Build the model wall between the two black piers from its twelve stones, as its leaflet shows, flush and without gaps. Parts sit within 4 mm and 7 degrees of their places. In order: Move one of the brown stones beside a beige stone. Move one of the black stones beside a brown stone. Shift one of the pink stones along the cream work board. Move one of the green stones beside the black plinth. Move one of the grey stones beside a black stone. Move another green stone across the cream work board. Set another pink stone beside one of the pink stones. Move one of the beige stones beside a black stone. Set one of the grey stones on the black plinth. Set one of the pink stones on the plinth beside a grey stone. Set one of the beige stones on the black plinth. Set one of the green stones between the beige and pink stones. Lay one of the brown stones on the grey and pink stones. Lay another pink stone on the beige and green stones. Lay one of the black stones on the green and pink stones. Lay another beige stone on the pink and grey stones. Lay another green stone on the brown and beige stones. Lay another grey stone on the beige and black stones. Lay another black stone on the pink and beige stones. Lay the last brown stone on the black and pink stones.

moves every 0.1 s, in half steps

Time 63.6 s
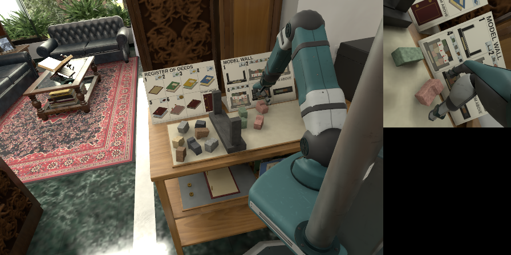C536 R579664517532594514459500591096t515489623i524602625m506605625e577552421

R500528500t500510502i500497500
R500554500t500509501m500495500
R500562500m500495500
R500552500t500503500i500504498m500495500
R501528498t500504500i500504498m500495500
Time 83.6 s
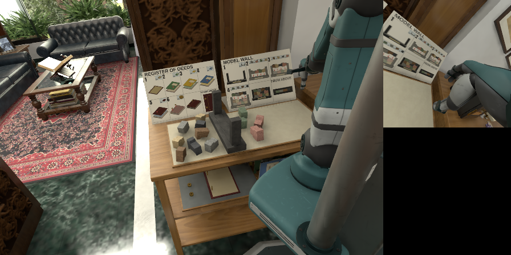C536 R607620474510594533528465590067t515506624i524587625m507587625e577525364

R498500499 B500500534
B500500540
B500500547
B500500553
B500500559
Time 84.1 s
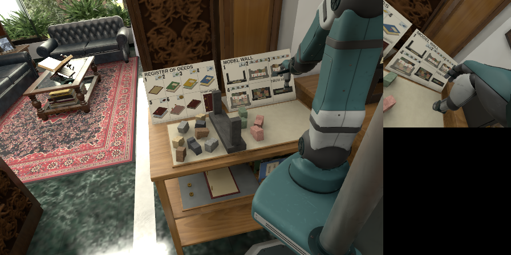C536 R587620476505594534514465593067t515506624i524587625m507587625e575525363

B500500565
B500500570
R497500500 B500500574
B500500578
B500500582
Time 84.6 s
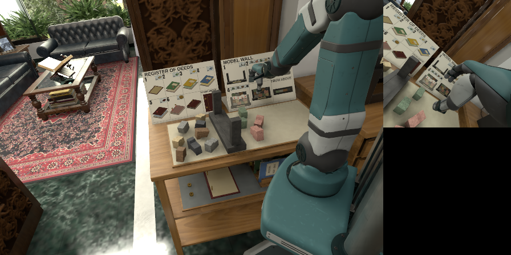C536 R557620473497594534492465593067t515506624i524587625m507587625e571525360

B500500584
B500500586
B500500588
B500500588
B500500588
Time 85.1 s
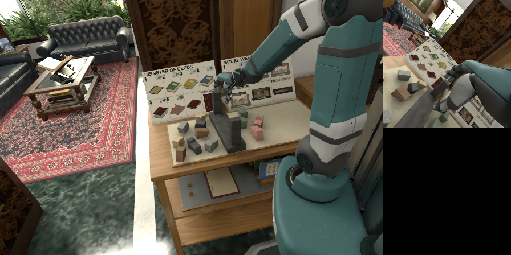C536 R516620457485594531461465586067t515506624i524587625m507587625e567525355

B500500588
B500500586
B500500584
B500500581
B500500578
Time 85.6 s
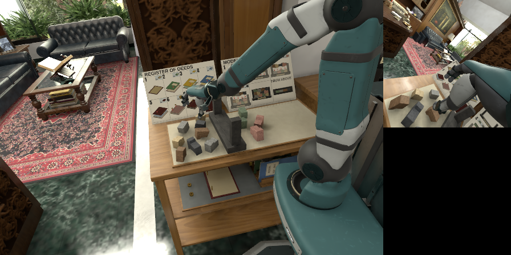C536 R485620431477594525437465570067t515506624i524587625m507587625e565525349

B500500574
R500500500 B500500569
B500500564
B500500558
R500500500 B500500553
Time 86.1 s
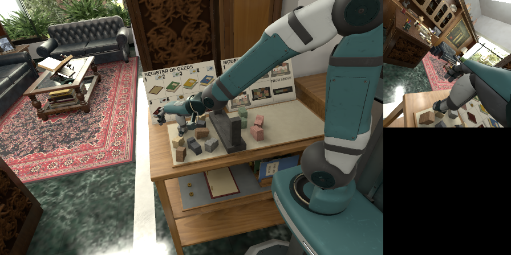C536 R468620405471594519422465552067t515506624i524587625m507587625e564525345

B500500546
B500500539
R500500500 B500500532
B500500525
B500500518
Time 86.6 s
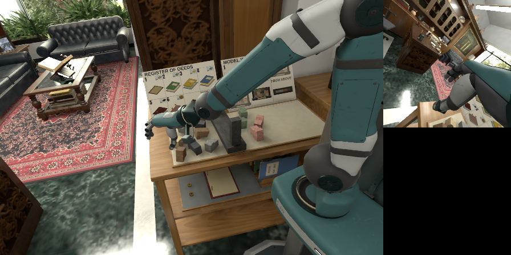C536 R461620389469594515416465541067t515506624i524587625m507587625e565525342

R500500503 B500500510
B502500503
B509500500
B519500499
B531500499
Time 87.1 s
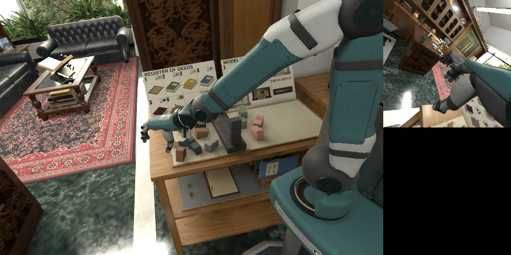C536 R457620385468594515415465540067t515506624i524587625m507587625e561525340

B541500500
B550500500
B558500500
B564500500
B568500500
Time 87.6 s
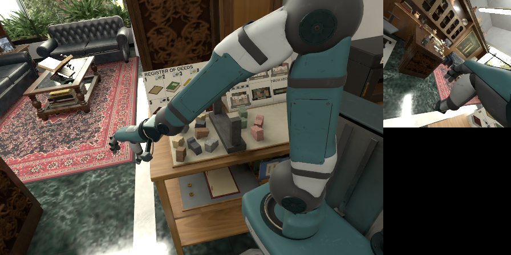C536 R436620376468594515415465540067t515506624i524587625m507587625e537525329

B570500500
B570500500
B569500500
B565500500
B560500500
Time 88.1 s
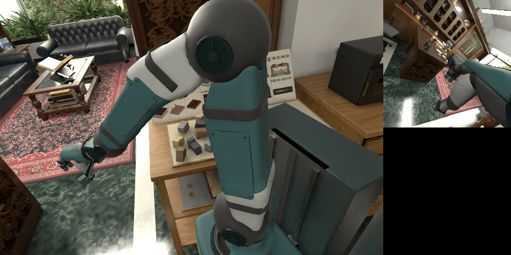C536 R403620360469594515415465540067t515506624i524587625m507587625e505525314

B552500500
B544500500
B535500500
B524500500
B512500499
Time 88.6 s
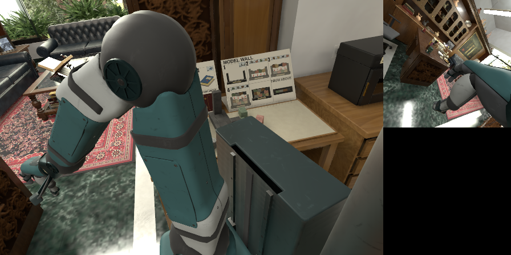C536 R381620350469594515415465540067t515506624i524587625m507587625e485525305

hold
hold
hold
hold
hold
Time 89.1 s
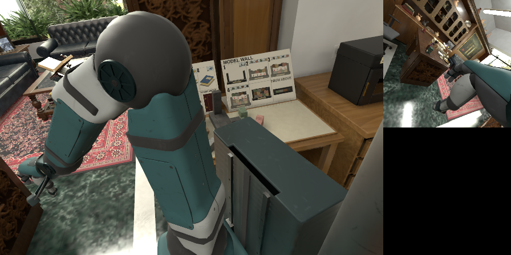C536 R380620350469594515415465540067t515506624i524587625m507587625e485525305

B503500497
B507500492
B512500486
B517500480
B522500475
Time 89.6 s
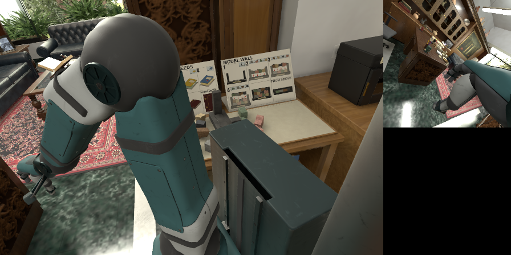C536 R378620353469594516417465543067t515506624i524587625m507587625e480525304

R499500502 B526499469
B530499464
R500500503500500500500 B535499460
B540498455
B544498449
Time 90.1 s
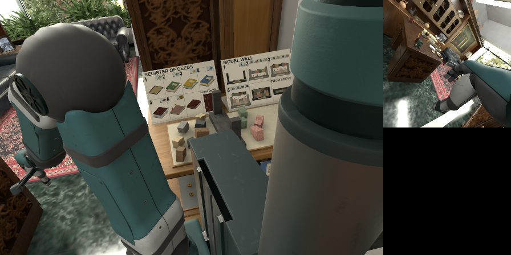C536 R370620363471594520423465554067t515506624i524587625m507587625e465525301

B548498445
B552497442
B556497436
B559496433
B562496429
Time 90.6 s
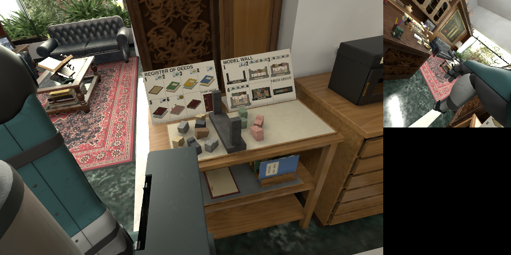C536 R359620383477594526437465569067t515506624i524587625m507587625e438525301

B564495426
B567495424
B570495421
B572494419
B574494416
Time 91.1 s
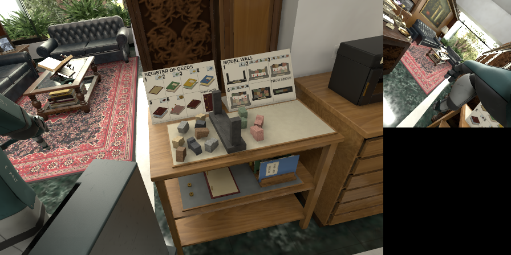C536 R352620407484594531456465583067t515506624i524587625m507587625e405525310

R503500502 B575494415
B577494414
B577493412
B578493411
B578493411
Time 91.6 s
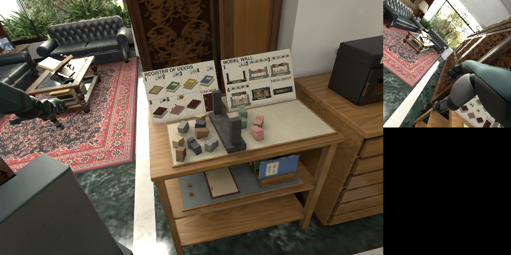C536 R353620442496594534488465593067t515506624i524587625m507587625e372525330

B579493412
B578493412
B577493413
B577493413
B576493415
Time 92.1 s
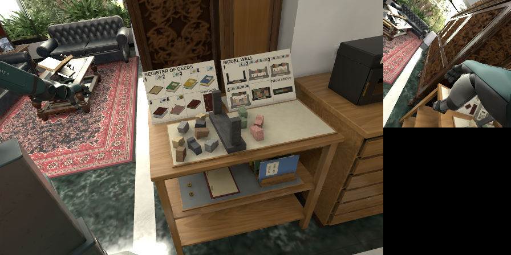C536 R365620473507594534518465592067t515506624i524587625m507587625e346525361

B574493417
B572494419
R503500500 B571494422
B568494424
B565495428
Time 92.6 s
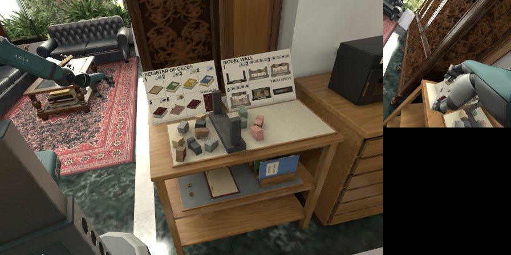C536 R382620495516594531543465583067t515506624i524587625m507587625e333525395

B562495433
B559496436
B556496440
R500500500 B552497445
B549497448
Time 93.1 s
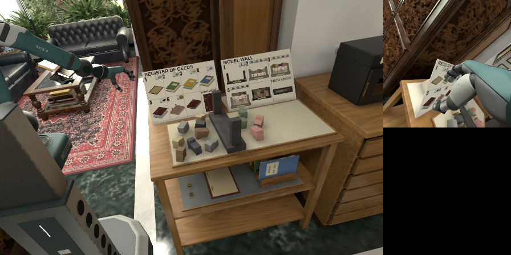C536 R405620511524594525564465569067t515506624i524587625m507587625e330525425

B545498453
B541498458
B537498462
B532499467
B528499474
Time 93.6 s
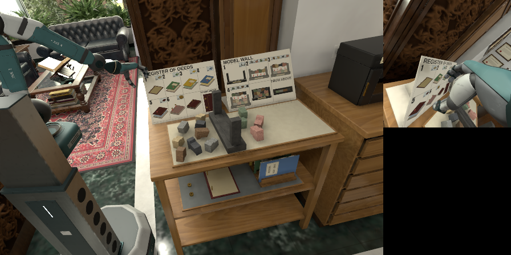C536 R420620517527594521574465558067t515506624i524587625m507587625e333525445

R498500499 B523499478
B518500482
R500500500 B513500488
B509500492
B504500494
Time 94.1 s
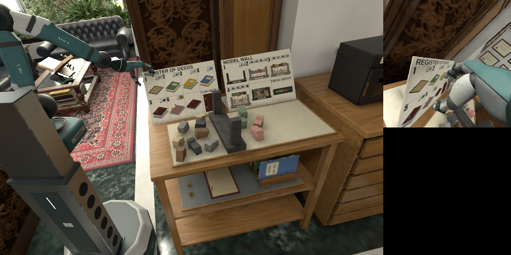C536 R426620520529594520578465552067t515506624i524587625m507587625e334525454

B501500494
B501500488
B502500479
B503500471
R500500500 B504500464
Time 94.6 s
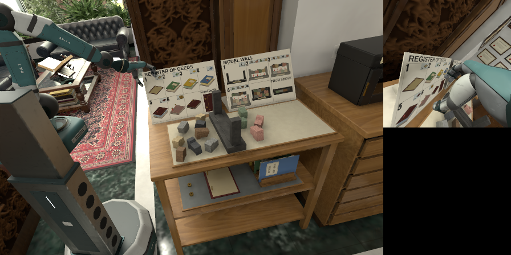C536 R430620517529594518580465549067t515506624i524587625m507587625e335525454

B505500456
R501500498 B506500449
B507499442
B507499437
B508499431
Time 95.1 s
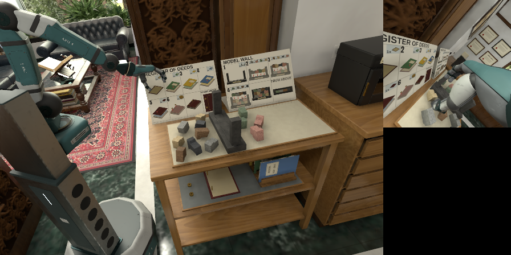C536 R445620498533594512588465532067t515506624i524587625m507587625e339525456

B508499427
B509499422
B509499420
R501500498 B510499416
R501500498 B510499415
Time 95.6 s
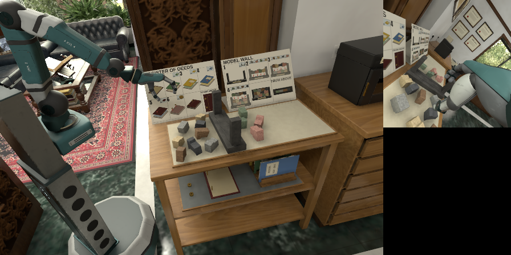C536 R459620467535594502594465506067t515506624i524587625m507587625e346525456

B510499414
B510499414
B509499415
B509499416
B509499419
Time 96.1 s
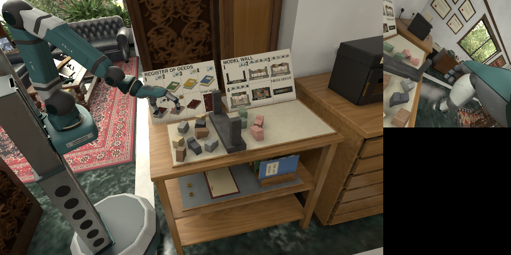C536 R464620431534594491591465477067t515506624i524587625m507587625e353525455

B509499423
B508499427
B507499433
B507499439
R500500500 B506499445
